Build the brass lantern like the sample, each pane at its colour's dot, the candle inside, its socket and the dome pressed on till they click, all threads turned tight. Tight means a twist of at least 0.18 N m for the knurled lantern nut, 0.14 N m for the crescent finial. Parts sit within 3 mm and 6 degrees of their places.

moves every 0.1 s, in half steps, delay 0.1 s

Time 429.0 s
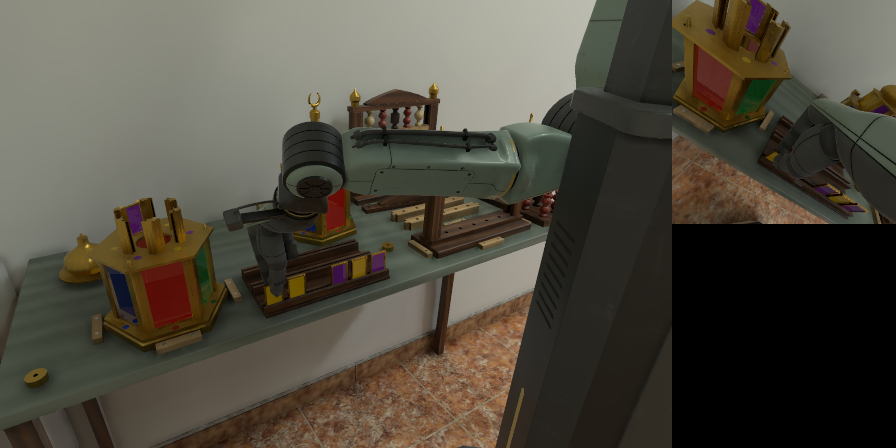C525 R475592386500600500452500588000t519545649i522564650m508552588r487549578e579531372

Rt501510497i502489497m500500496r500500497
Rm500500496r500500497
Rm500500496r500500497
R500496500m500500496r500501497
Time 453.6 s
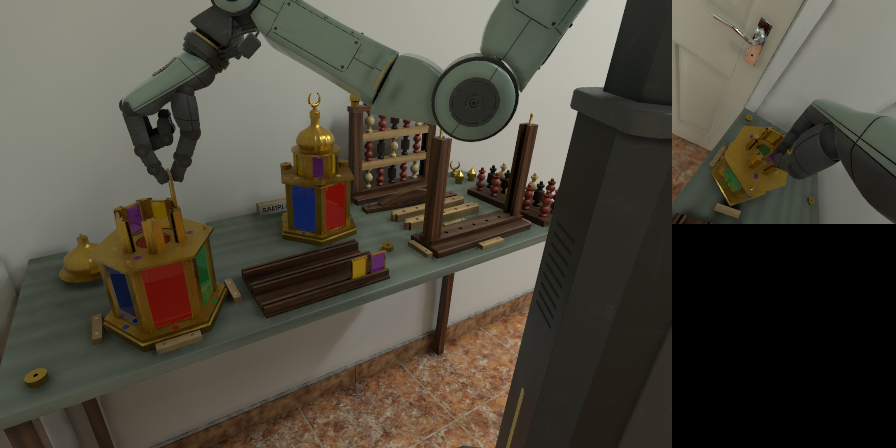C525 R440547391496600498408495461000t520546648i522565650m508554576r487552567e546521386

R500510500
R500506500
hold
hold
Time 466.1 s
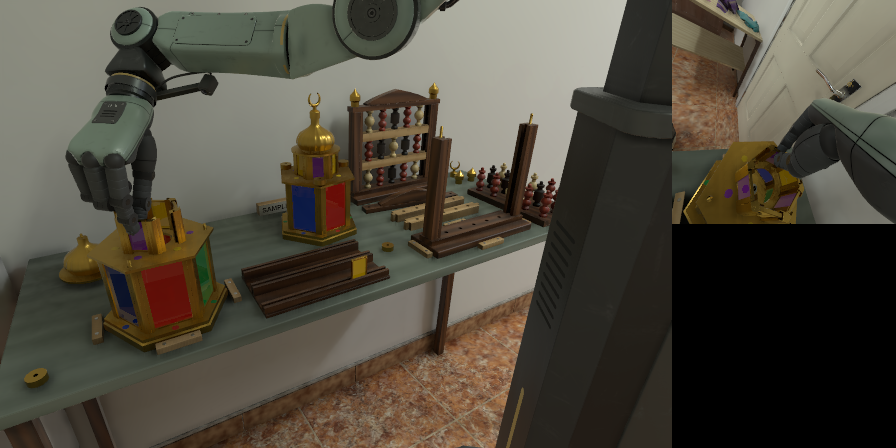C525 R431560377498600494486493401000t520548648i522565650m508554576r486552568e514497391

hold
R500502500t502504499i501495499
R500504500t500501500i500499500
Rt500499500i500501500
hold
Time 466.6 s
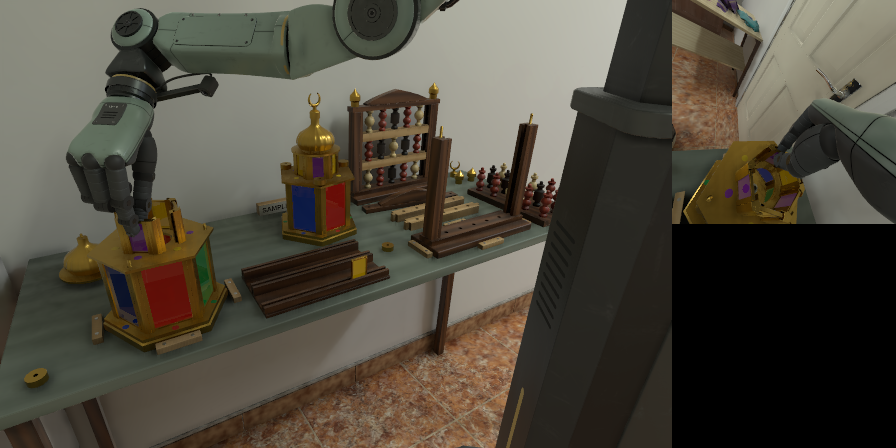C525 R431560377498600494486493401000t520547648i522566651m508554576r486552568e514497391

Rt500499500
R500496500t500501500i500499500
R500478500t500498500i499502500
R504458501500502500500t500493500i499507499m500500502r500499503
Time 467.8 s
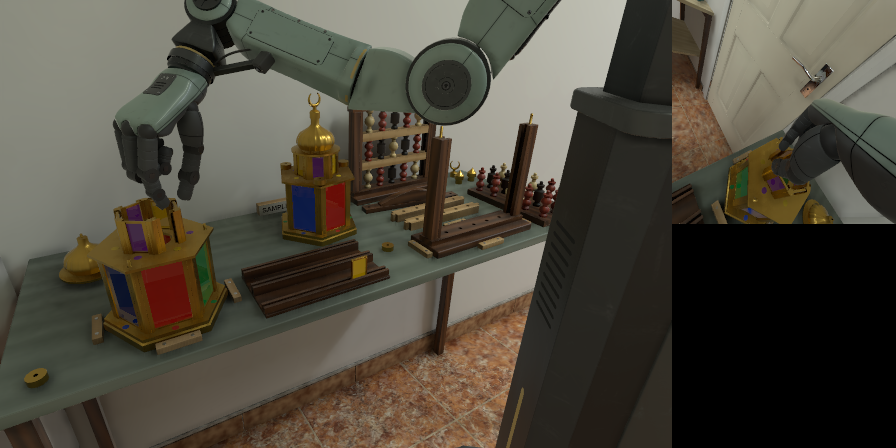C525 R446552383495600497444495417007t520538648i521575650m508553588r487548579e538516389

R576520527500560497500
R579524529500564497500
R579526529501566499500
R580528528501566499500
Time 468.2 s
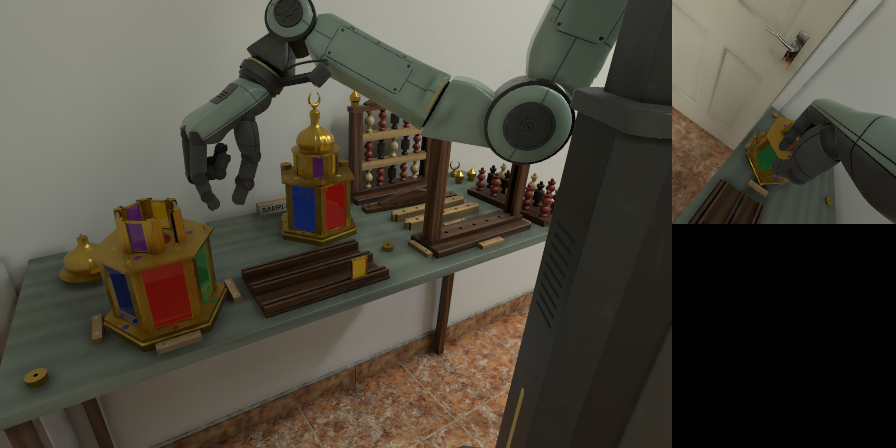C525 R462557389496600498412495452007t520538648i521575650m508552589r487548580e562528383

R580530528501566496500
R579532529501564496500
R578534528501566499500
R578534528501566499500
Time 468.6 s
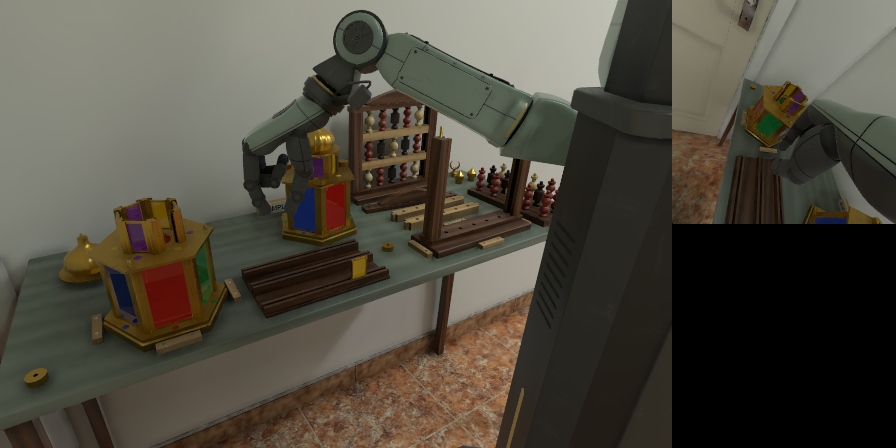C525 R480563396497600500400497501007t520538648i521575650m508552589r487548580e587531374

R576536527501564496500
R575538525501564496500
R572540525501564499500
R570542524500562497500
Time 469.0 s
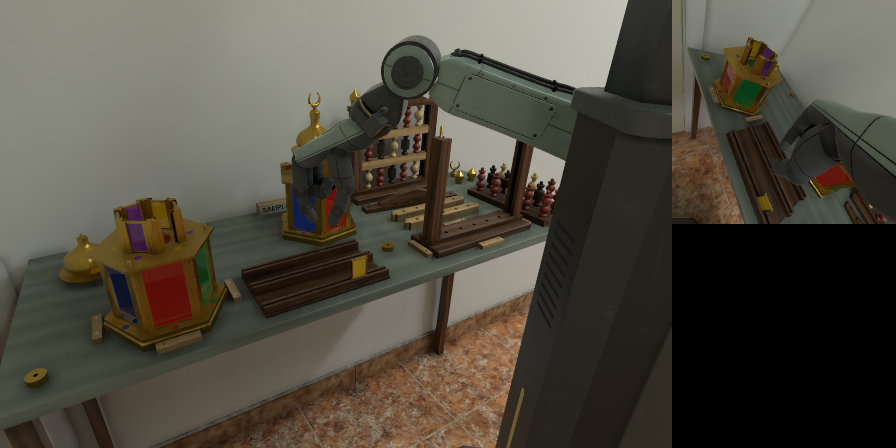C525 R497570401498600500413499549007t520538648i521575650m508552589r487548580e606530368

R566542523500558497500
R556542519500552497500
R543540515500544497500
R527536509501534496500
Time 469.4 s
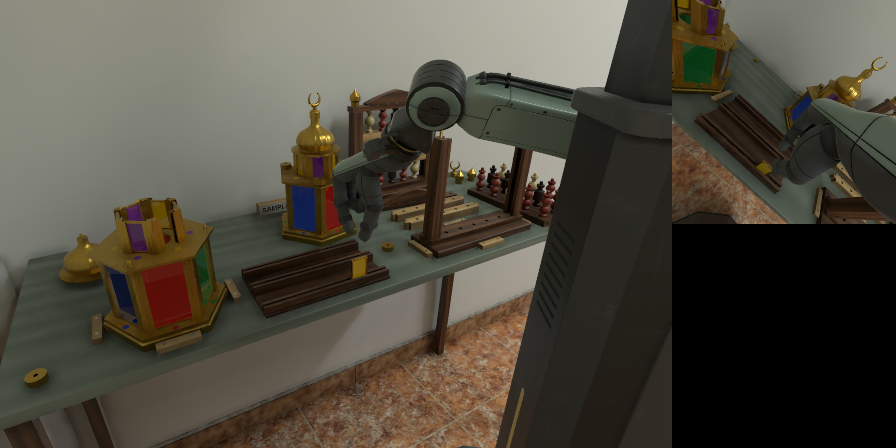C525 R511579406499600499441500581007t520538648i521575650m508552589r487548580e617527367

R513526504501522499500
R504512501501510499500
R503504500
hold
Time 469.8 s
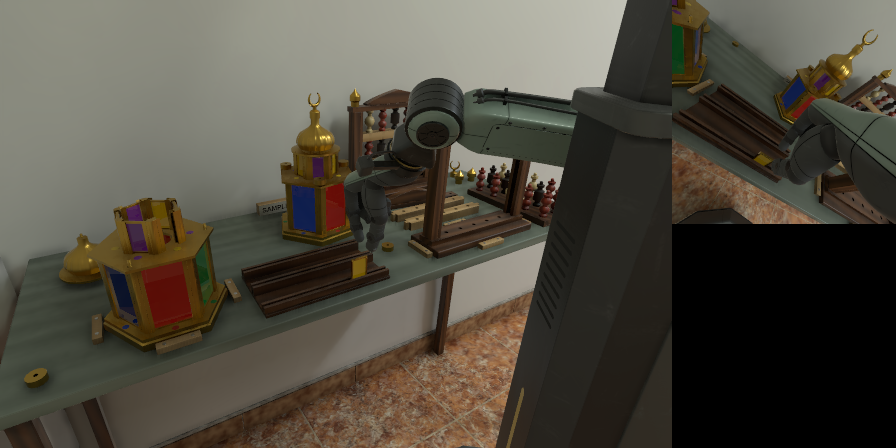C525 R514583407500600500453500588007t520538648i521575650m508552589r487548580e617527369

hold
hold
R491512498500498500500
R487522493
R487530493
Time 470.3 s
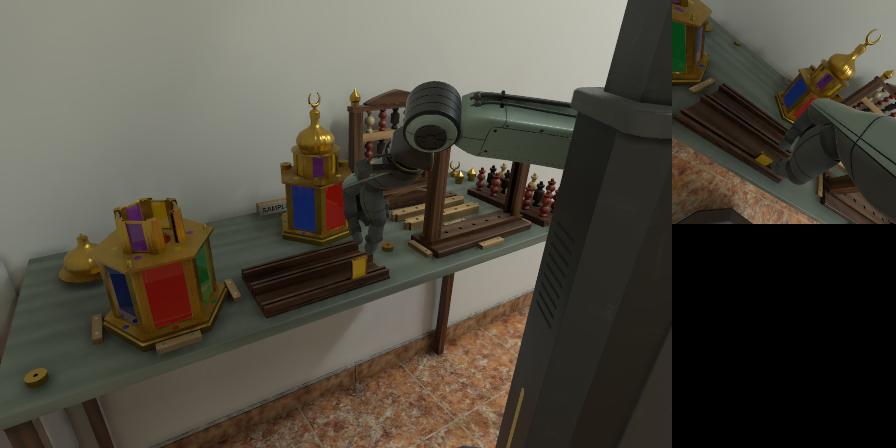C525 R513585407500600500452500588007t520538648i521575650m508552589r487548580e616528369

R491532498
R496528499
R500522497
R501512499
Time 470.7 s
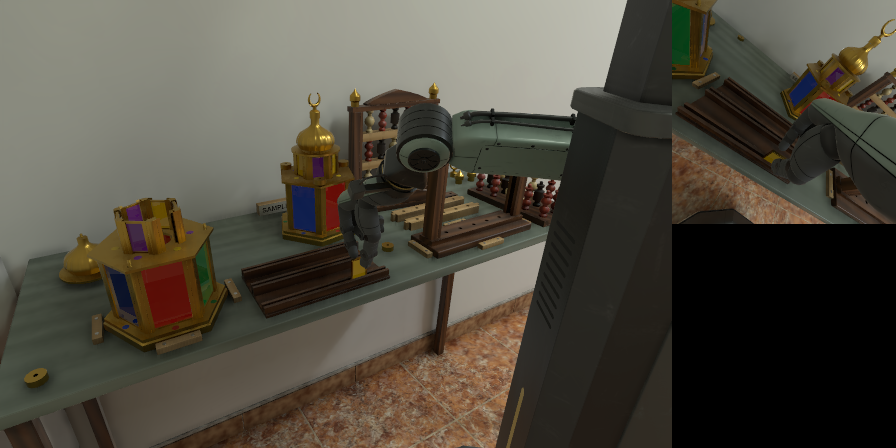C525 R511591406500600500452500588007t520538648i521575650m508552589r487548580e614528370

hold
hold
Rt500501500i500498500
Rt500504500i501495500
Ri501494500
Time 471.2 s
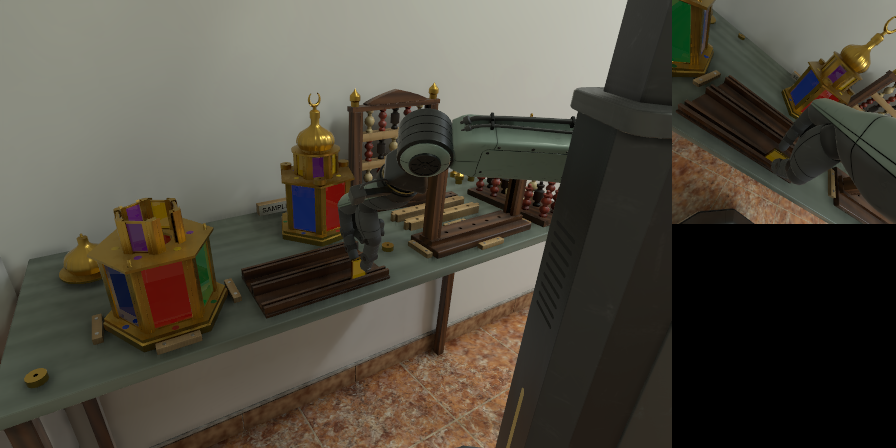C525 R511592406500600500452500588006t520538648i521574650m508552589r487548580e615528370

Rt500504500i501494500
Rt500504500i500494500
Rt500504500i501494500
Rt500504500i501494500
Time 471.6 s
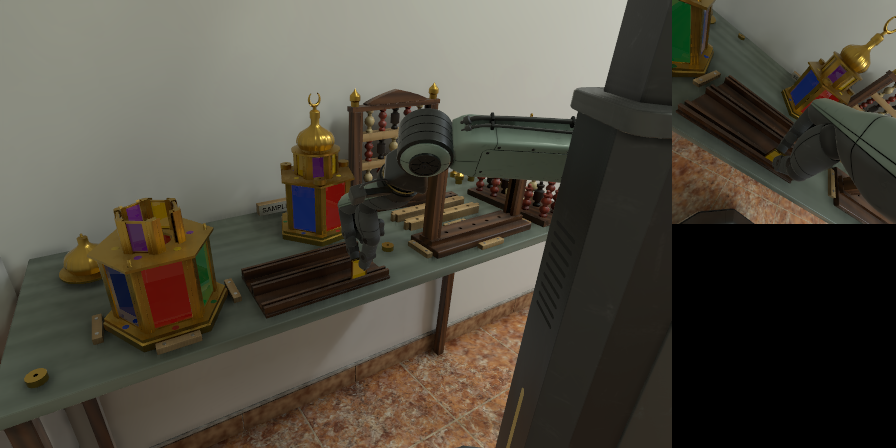C525 R511592406500600500452500588000t520543649i522567651m508552589r487548580e615528370

Rt500504500
Rt500502499i500496498
Rt501506498i501492497m500500498r500501498
Rt501510496i502489496m500499496r500500496
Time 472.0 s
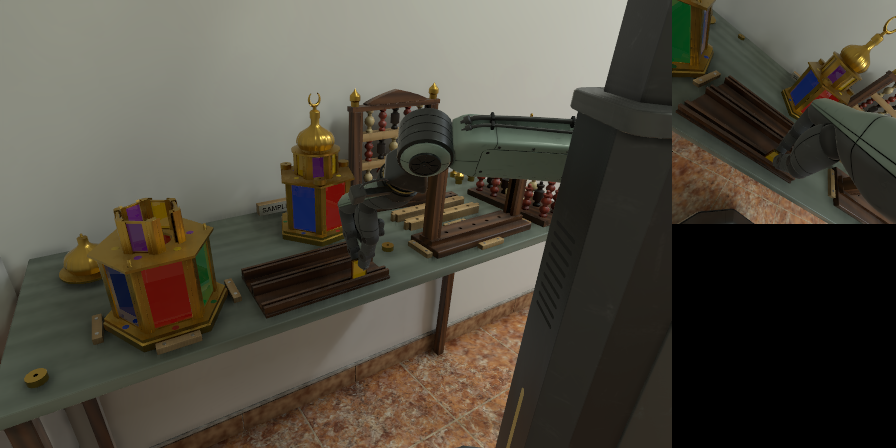C525 R511592406500600500452500588000t520544649i522564650m508552589r487548580e615528370

hold
Rm500500496r500500496
Rm500500496r500500497
Rm500500496r500500497
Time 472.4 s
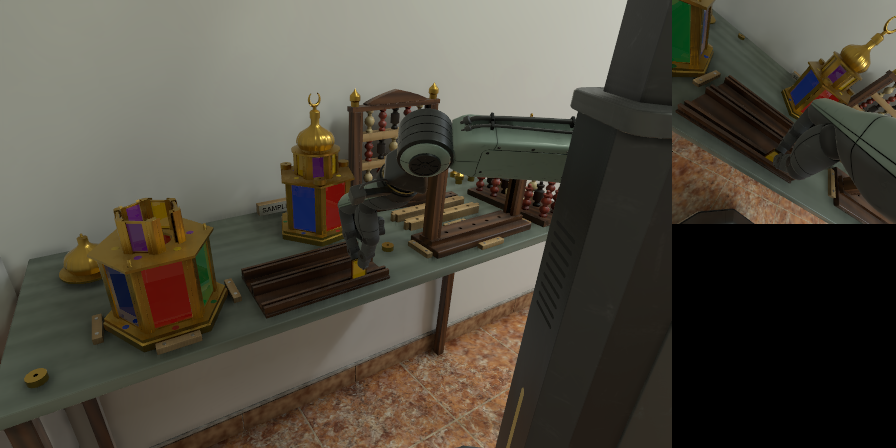C525 R511592406500600500452500588000t520545648i523564650m508552584r487549575e615528370

Rm500500496r500501497
hold
R500496500m500500496r500501497
R500478500500498500500
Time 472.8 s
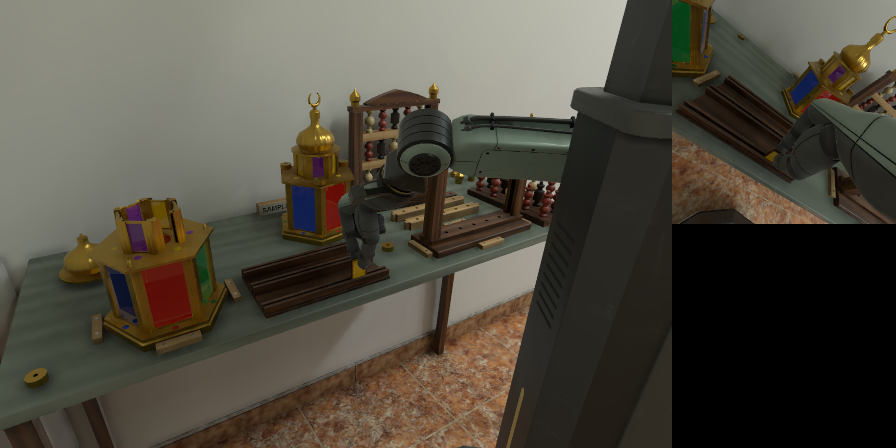C525 R511592406500600500452500588000t520545648i523564650m508552580r487550571e615528370

R494456497m500501497r500501497
R475444485500494500500
R451438474500490500500
R429436467500488500500m500501499r500501499
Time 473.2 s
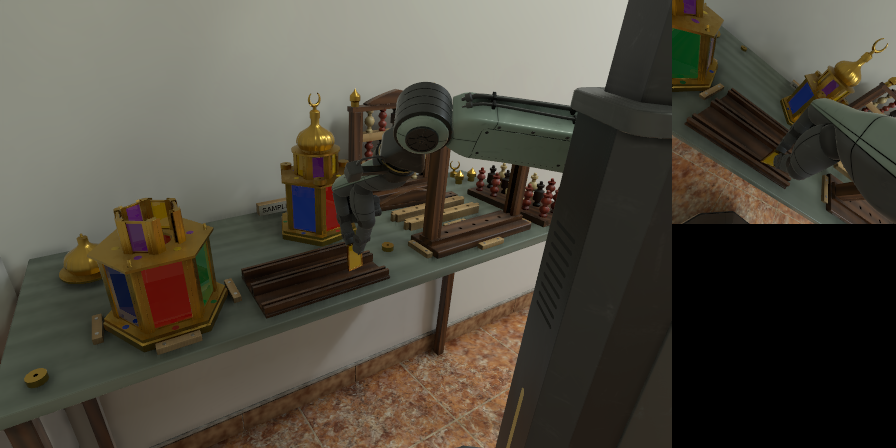C525 R508582404500600501449499586000t520546648i523563650m508553576r486551568e613528371

R412436462501486501500
R406438460501486501500
R405440461501486501500
R404440463501484501500
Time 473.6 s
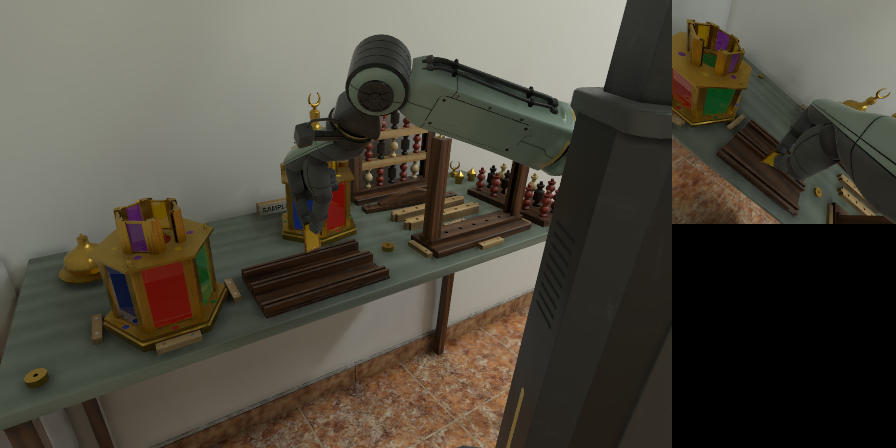C525 R488568395499600502440498580000t520546648i523563650m508554575r486551567e597531373

R404440466501486501500
R402440467501486501500
R401442469500486503500
R401444471500486503500
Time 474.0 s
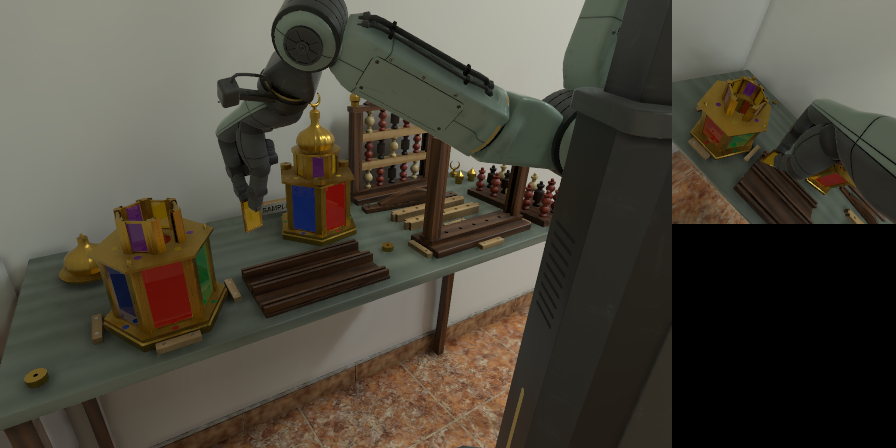C525 R466555388498600503432496573000t520546648i523563650m508554575r486551567e575530372

R404448474500486503500
R414458478500488503500t503509498
R427470482500490503500
R449488488500492503500
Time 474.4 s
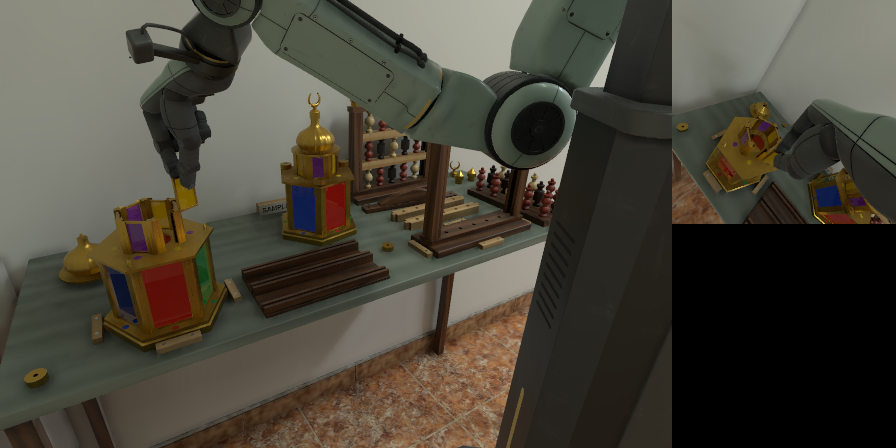C525 R446545382496600504425495566000t520546648i523563650m508554575r486551567e554525370

R469504493500494503500
R484508496
hold
hold
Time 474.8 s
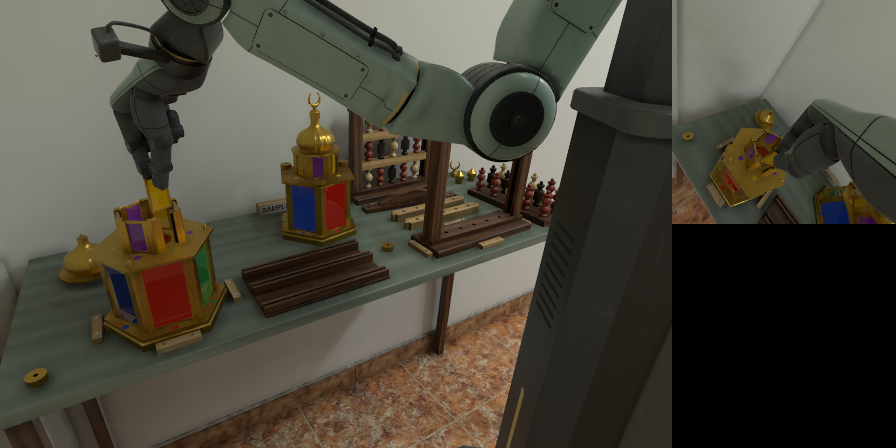C525 R440545381495600504423494564000t520546648i523564650m508554575r486551567e548523370

hold
hold
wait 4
R501502501501500501500
R503504503504500504500
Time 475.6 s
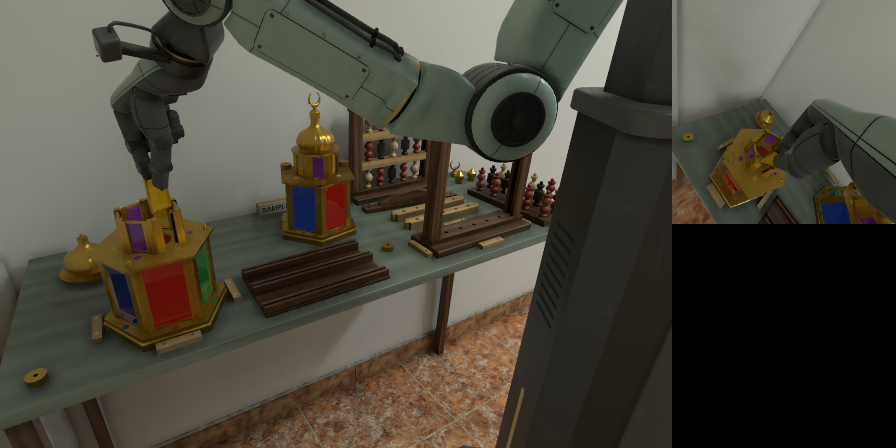C525 R440545381495600504423494564000t520546648i523564650m508554575r486551567e548523370

R504506501504502504500
R501508501503502503500
R500510500
R500510500
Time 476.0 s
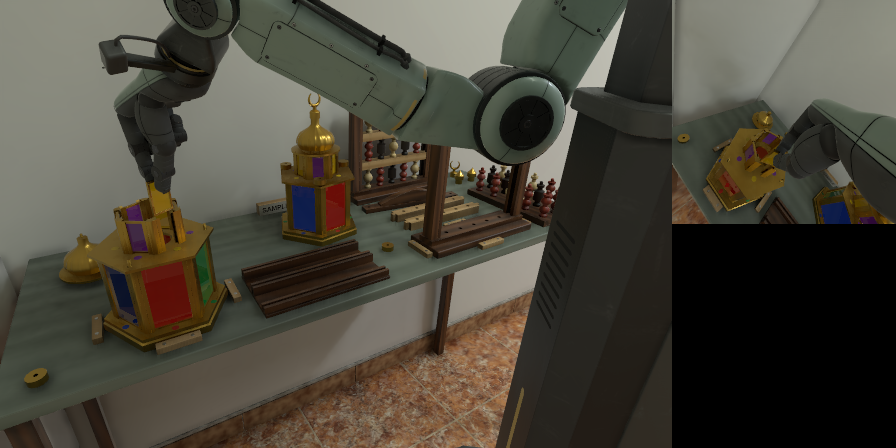C525 R440547381492600506424490564000t520546648i523564650m508554575r486551567e550524370

R500510500
R500510500
hold
R501502501
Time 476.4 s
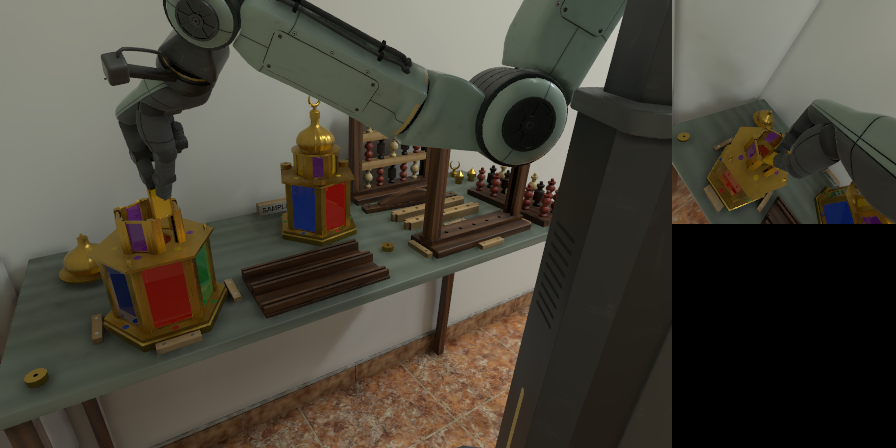C525 R440549381493600506424490564000t520546648i523564650m508554575r486551567e551524370

hold
R500500500
hold
R500508500
R500522500
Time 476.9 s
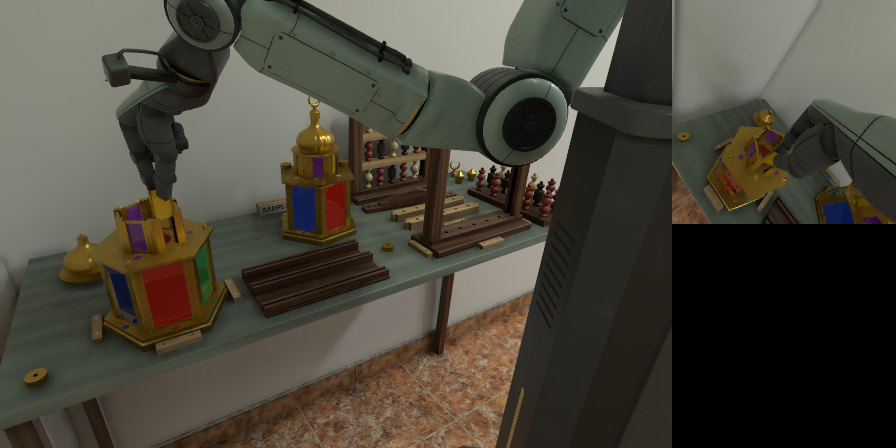C525 R440549381492600506424490564000t520546648i523564650m508554575r486551567e551524370

R500534500
R500540500
R503536500
R503526500
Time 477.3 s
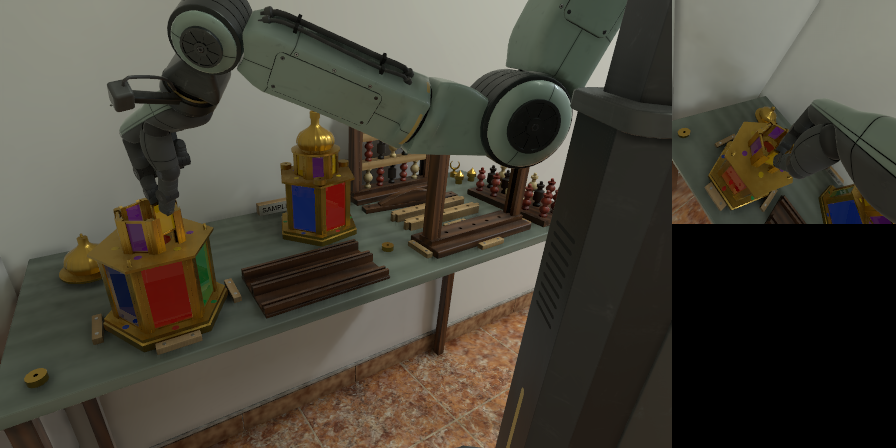C525 R440556381493600506424490564000t520546648i523564650m508554575r486551567e553525370

R500516500
hold
hold
hold
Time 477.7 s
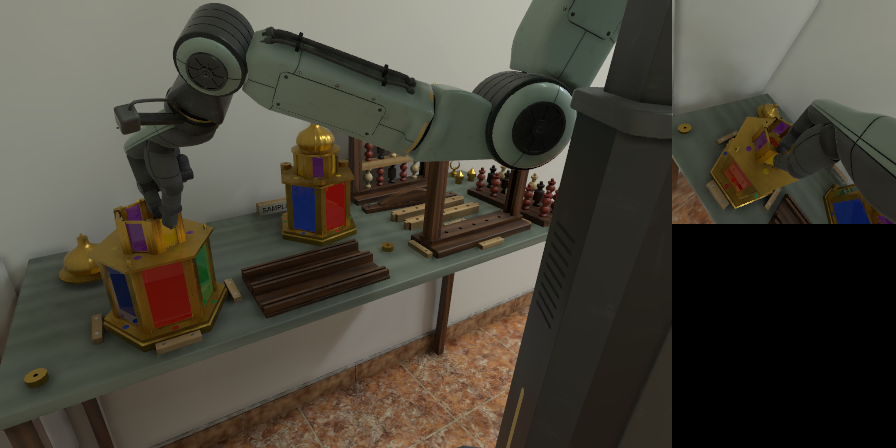C525 R440560381493600506424490564000t520546648i523564650m508554575r486551567e554525370

R500502500t502505499i500495499
R500504500t499500500i500499500
Rt500499500i500500499
Ri500501500
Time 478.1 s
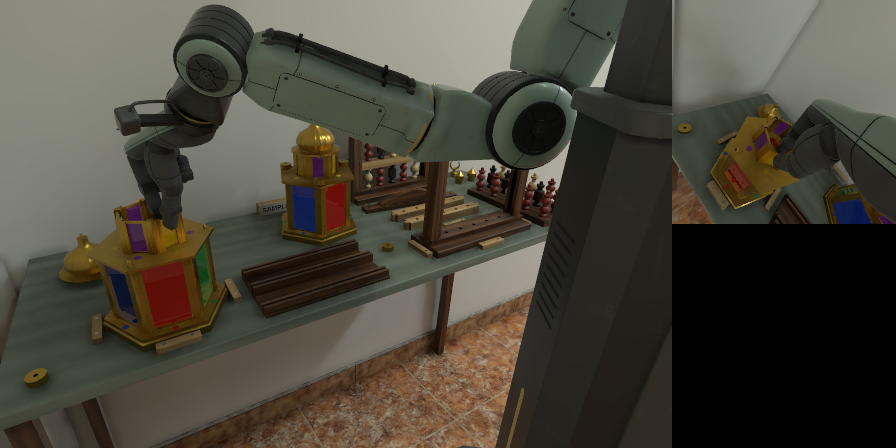C525 R440560381492600506424490564000t520545649i523564651m508554575r486551567e554525370

Rt501500500i500502500
R501498499t501500499i500504500
R501480499t501496499i500509499m500500501r500500501
R504462501t500502499i499505499m500499504r500499503
R525456515501502499500t500499500i499506498m500499505r500498504
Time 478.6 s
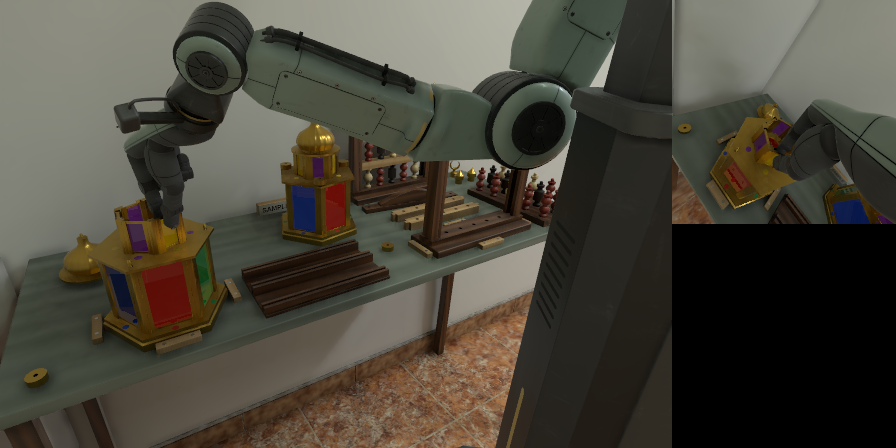C525 R440559381493600506424490564000t520543648i523566651m508554576r486551567e553525370

R549466529501504499500t500496501i499506500m500500503r500499506
R571484538501506499500t500492501i499508501m500497505r500499507
R583498546501508496500t499489500i498509500m500497506r500499506
R585508549501508496500t499489500i498510500r500499505
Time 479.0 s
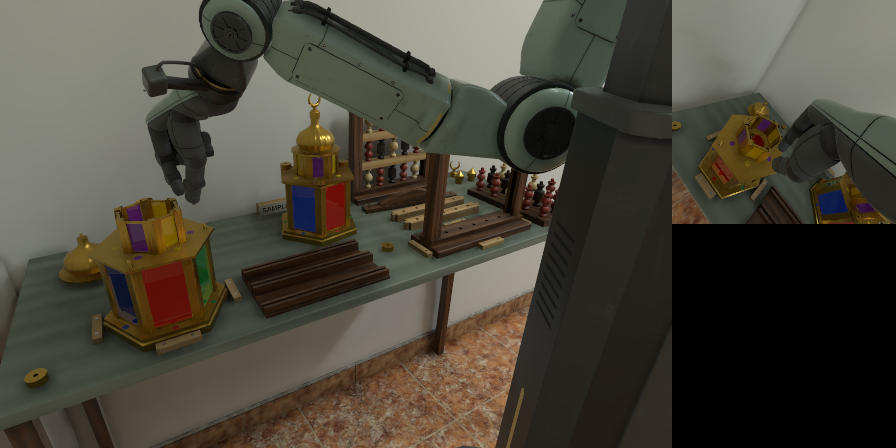C525 R450552387493600507425490566005t520539649i522573650m508552581r487550574e560527371

R587514548501508496500m500500503
R587516548503508497500t500497500m500501502
R585518549503506497500r500500501
R584518548501506496500m500501502
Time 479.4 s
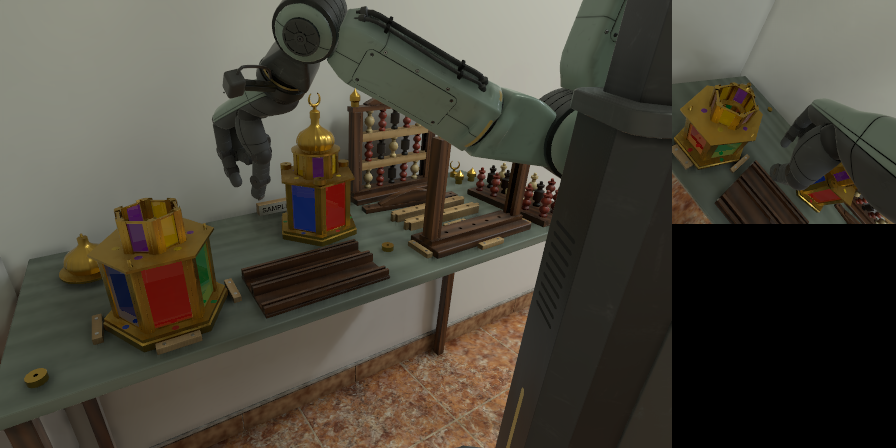C525 R469554398496600508429491570019t519529649i520583650m508550587r487549579e576531373

R585520546503508494500
R584522548504508496500
R583522546503508497500m499501502
R574522541501506496500
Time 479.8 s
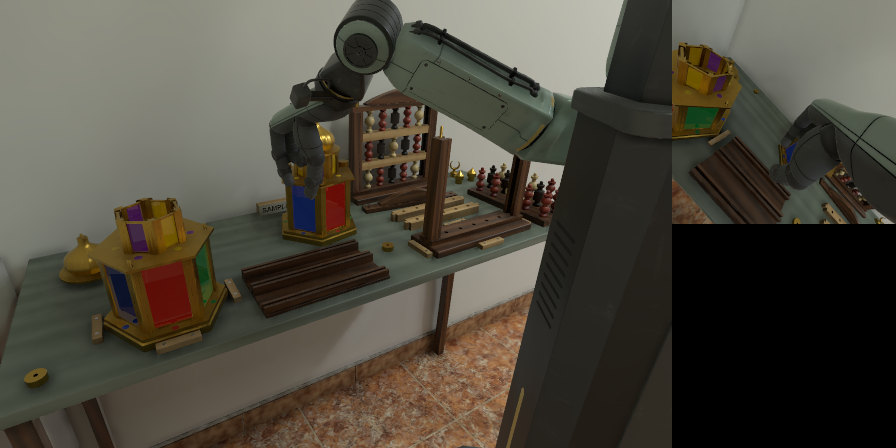C525 R488558408499600510433492574020t519529649i520584650m508551588r487549580e593531373

R562520536501506496500
R545520525
R529518516501504499500
R514510508
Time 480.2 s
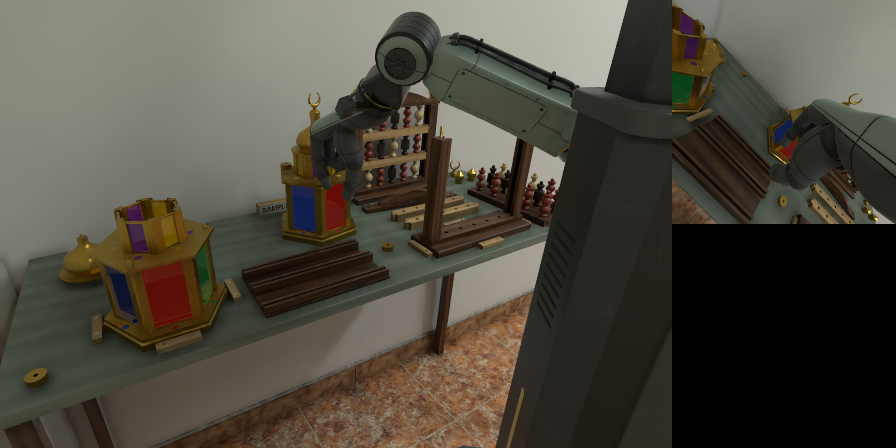C525 R502563416501599510436493576020t519529649i520584650m508552590r487549580e604530369

hold
hold
hold
B500500501
B500500505
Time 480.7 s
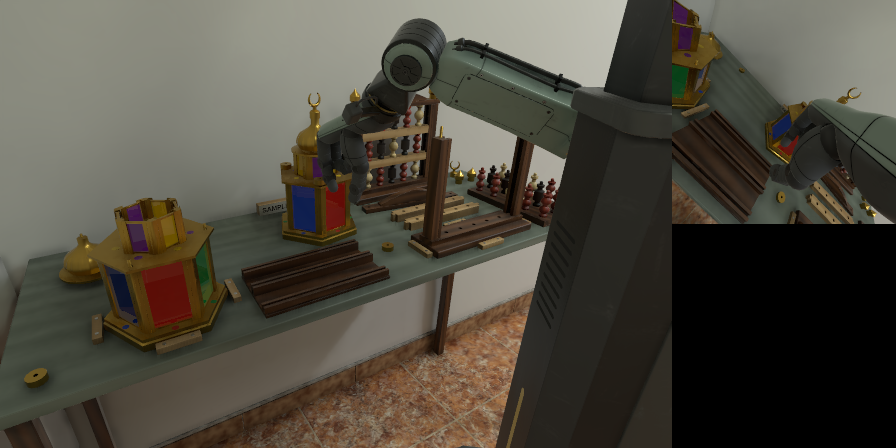C525 R504564417502599511436493577020t519529649i520584650m508552590r487549580e606530369

B500500510
B500500516
B500500522
B500500527
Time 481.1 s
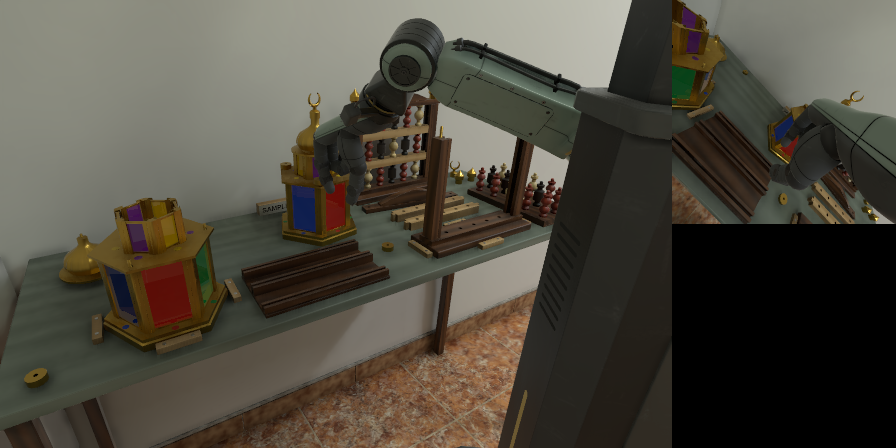C525 R502564415501599511434493575020t519529649i520584650m508552590r487549580e606530369

B500500531
B500500535
B500500540
B500500545
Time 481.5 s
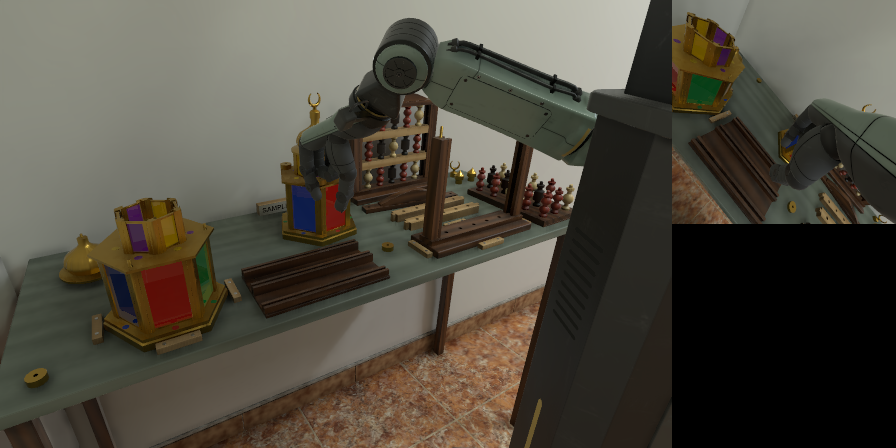C525 R497564407500599511428493569020t519529649i520584650m508552590r487549580e604530371

R499500498 B500500549
B500500552
B500500556
B500500559
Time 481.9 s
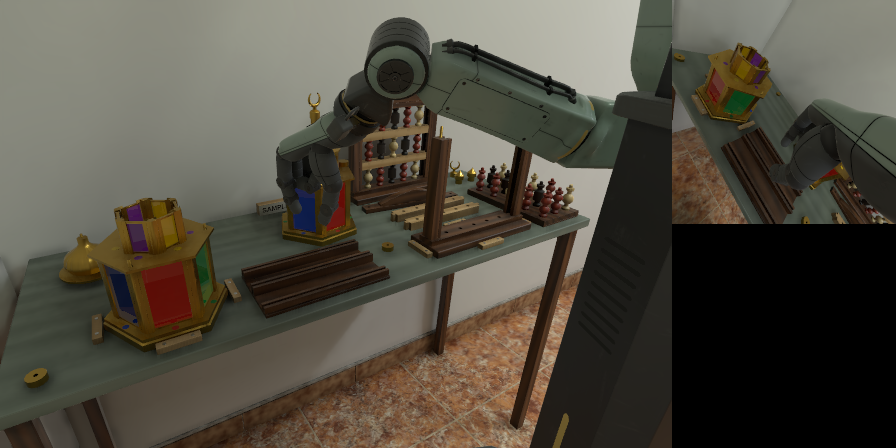C525 R490564392499599511418493557020t519529649i520584650m508552590r487549580e601530373

B500500561
R500500500500498500500 B500500563
B500500565
B500500567
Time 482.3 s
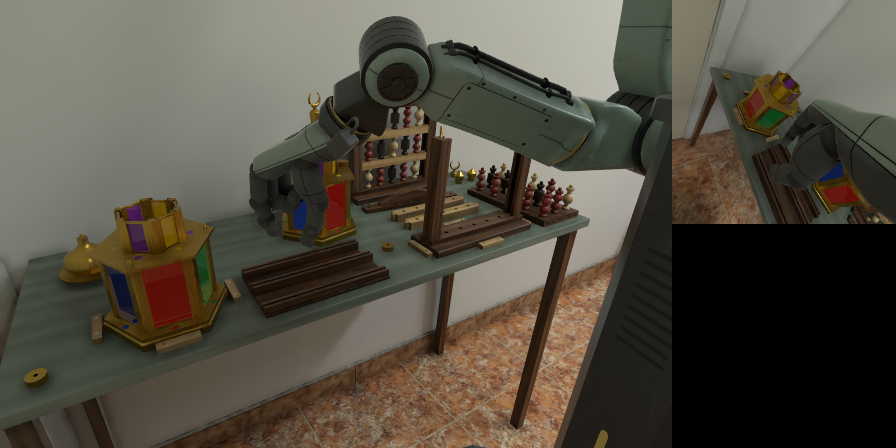C525 R484564374497599510409493540020t519529649i520584650m508552590r487549580e597530376

B500500569
B500500569
B500500569
B500500569
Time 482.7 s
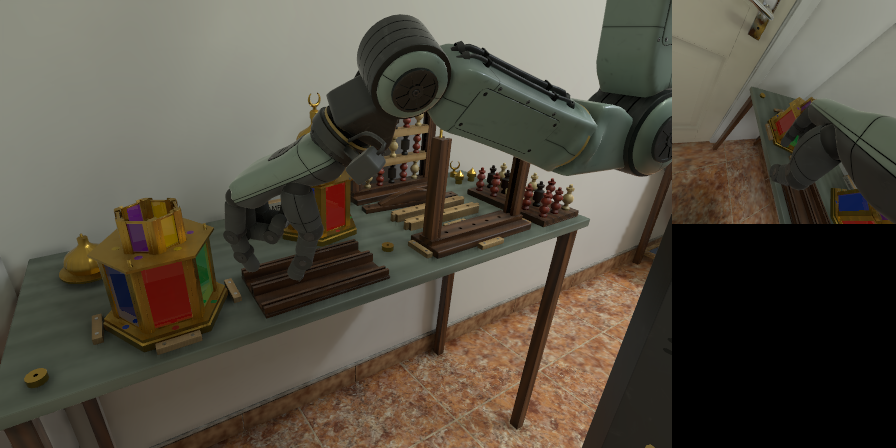C525 R482564352495599509402493520020t519529649i520584650m508552590r487549580e592530377

B500500569
B500500567
B500500565
B500500564
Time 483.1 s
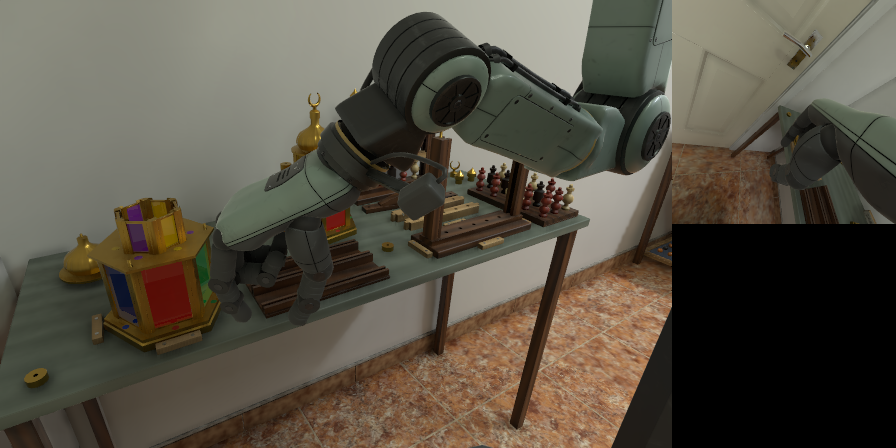C525 R485564330493599508400493499020t519529649i520584650m508552590r487549580e587530378

B500500562
B500500559
B500500556
B500500553
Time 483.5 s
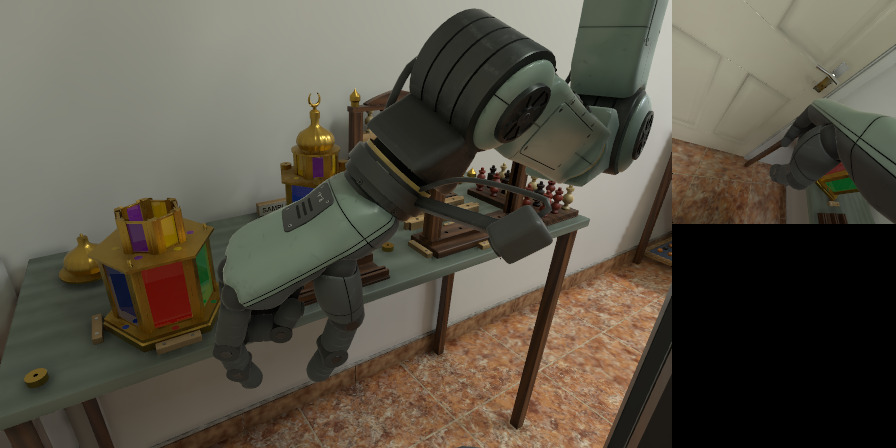C525 R491564311491599507402493480020t519529649i520584650m508552590r487549580e582530378

B500500550
B500500546
B500500541
B500500536
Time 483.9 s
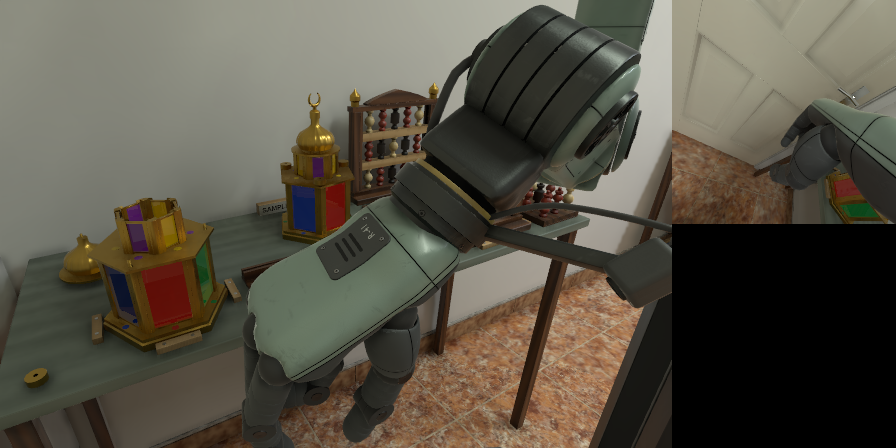C525 R499564296491599505407493465020t519529649i520584650m508552590r487549580e579530377

B500500532
B500500527
B500500522
R499500502 B500500517
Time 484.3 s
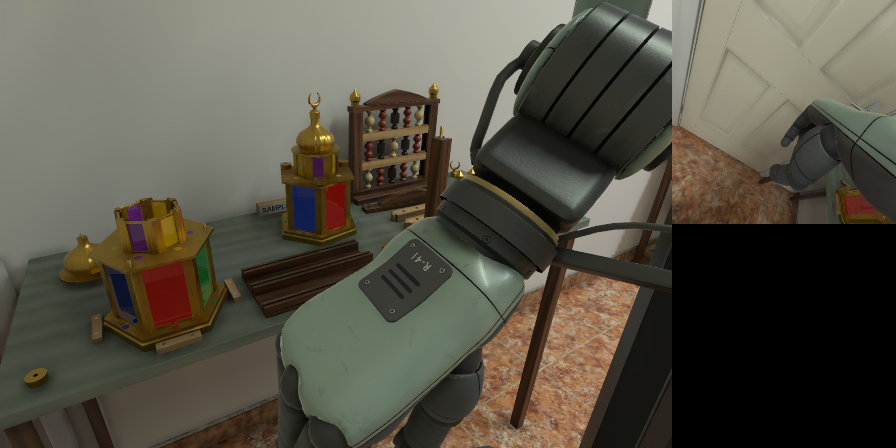C525 R505564288490599504411493455020t519529649i520584650m508552590r487549580e576530376

R499500502500502500500 B500500512
B500500507
B503500505
B511500514
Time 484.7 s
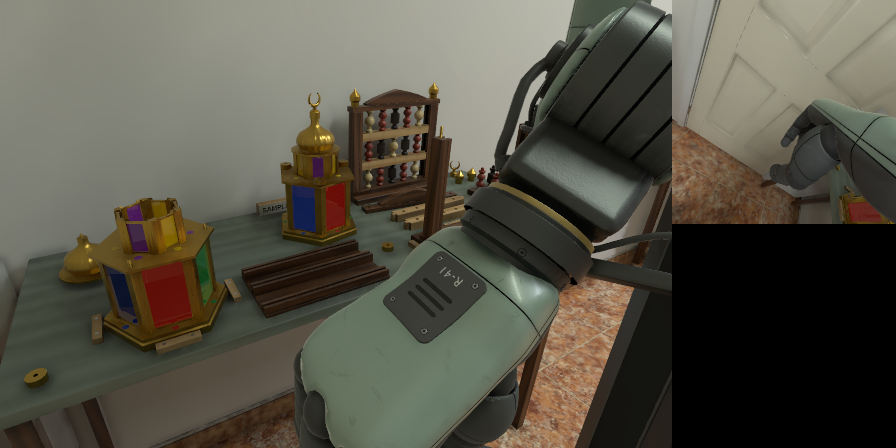C525 R508564285490599504412493453020t519529649i520584650m508552590r487549580e575530376

B522500529
B530501542
R494502501 B533501547
B531501542
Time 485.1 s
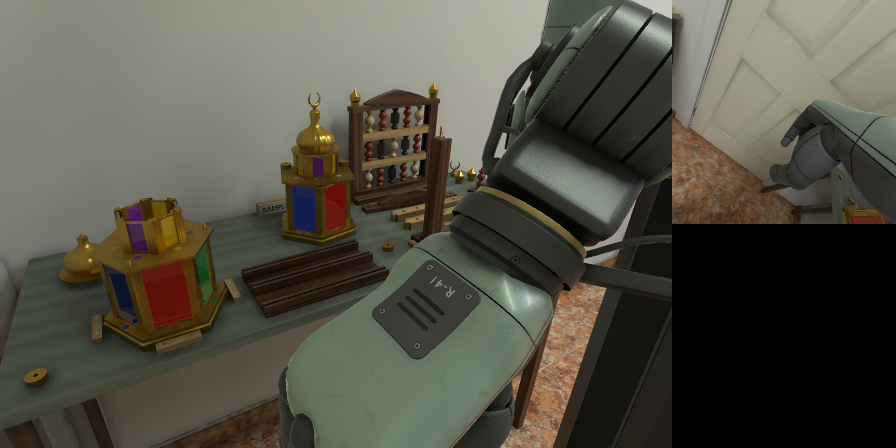C525 R506564281489599503416493446020t519529649i520584650m508552590r487549580e566530377

B524500531
B512500517
R503498500
hold
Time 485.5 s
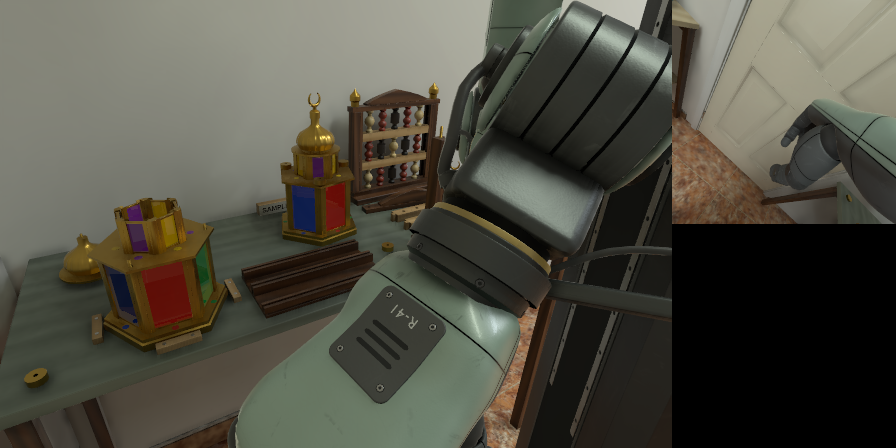C525 R502564276490599502422493438020t519529649i520584650m508552590r487549580e553530378

hold
R499500501
hold
hold
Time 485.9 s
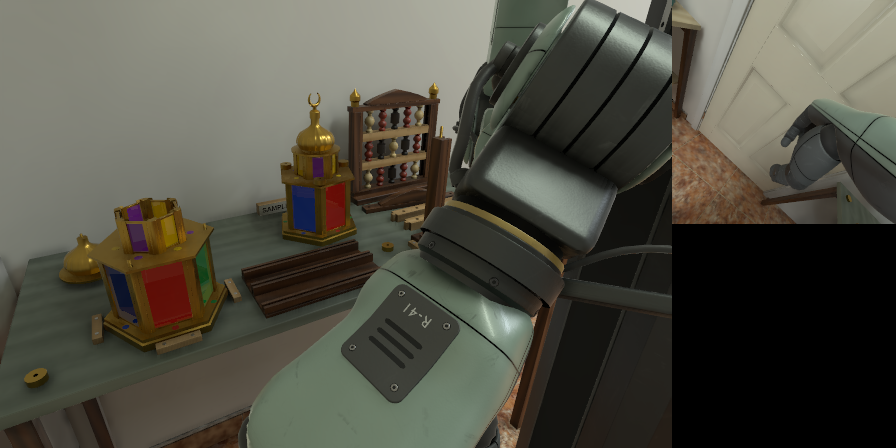C525 R503564277489599502422493438020t519529649i520584650m508552590r487549580e554530378

hold
E499500
E490500
E467500
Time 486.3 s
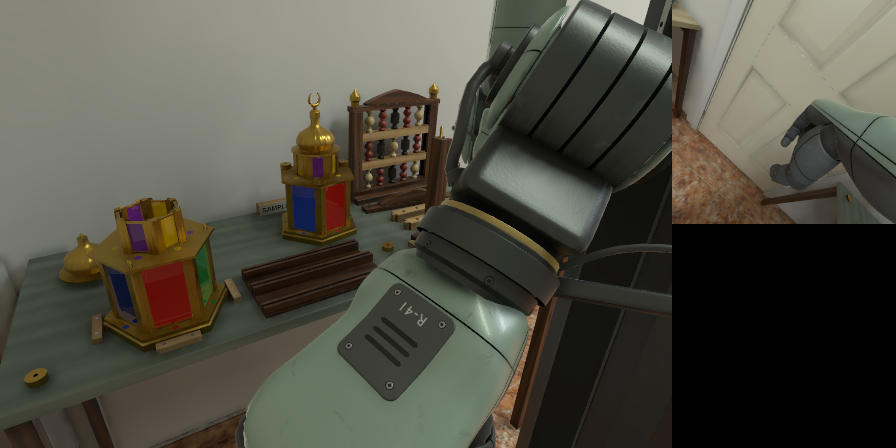C525 R503564277489599502422493438020t519529649i520584650m508552590r487549580e554530378

E436500
E404500
E378500
E360500
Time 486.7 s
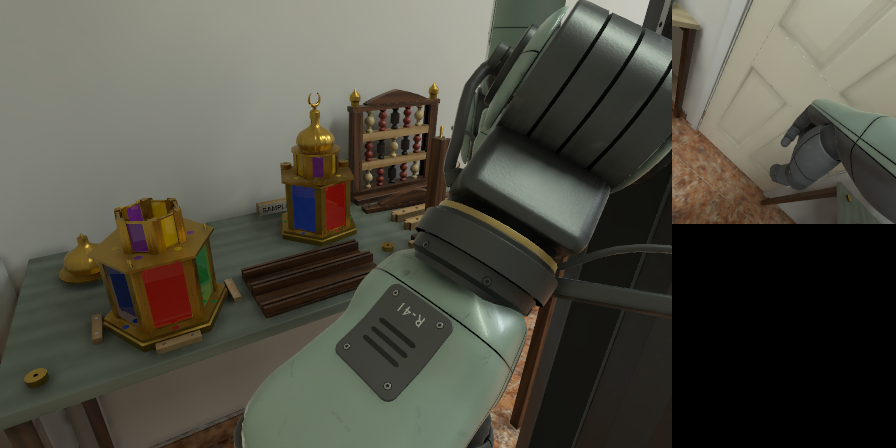C525 R503564277489599502422493438020t519529649i520584650m508552590r487549580e554530378

E352500
E356500
E370500
E396500
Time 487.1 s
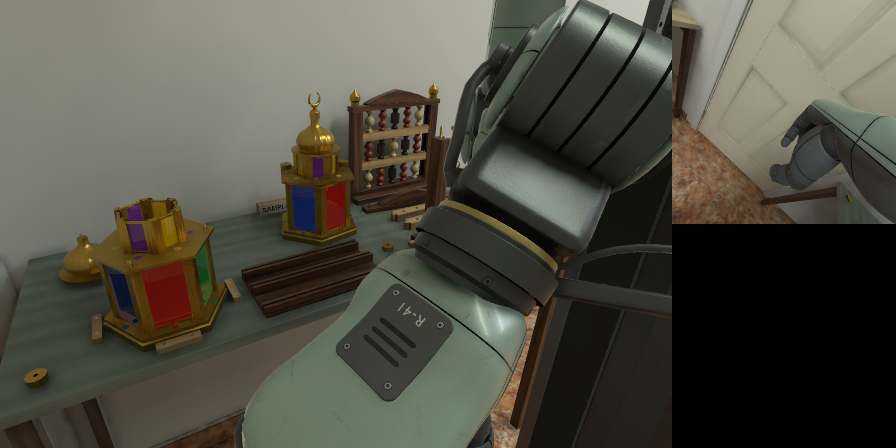C525 R503564277489599502422493438020t519529649i520584650m508552590r487549580e554530378

E429500
hold
hold
hold
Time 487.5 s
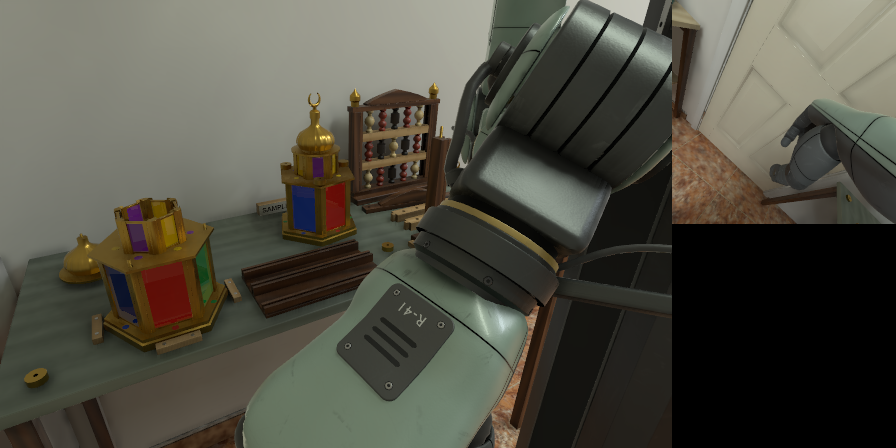C525 R503564277489599502422493438020t519529649i520584650m508552590r487549580e554530378

hold
hold
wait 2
R485488511
R468474521
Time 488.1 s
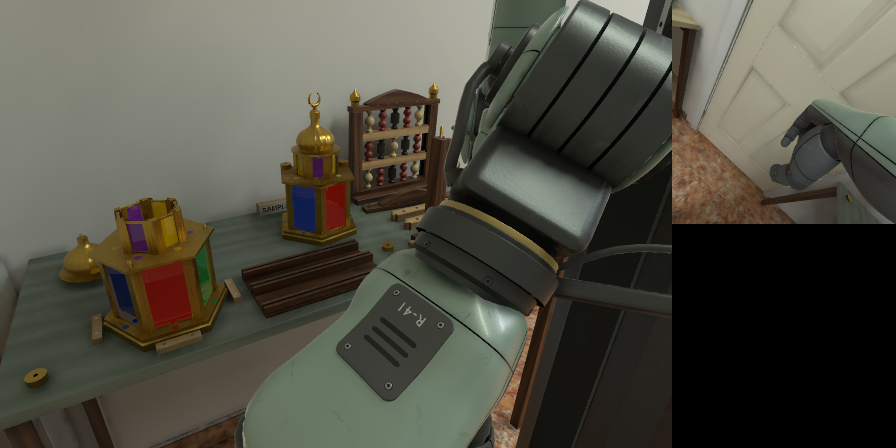C525 R503564277489599502422493438020t519529649i520584650m508552590r487549580e554530378

R451468535500502500500
R437468548
R427468558503506501500
R421470566505508501500
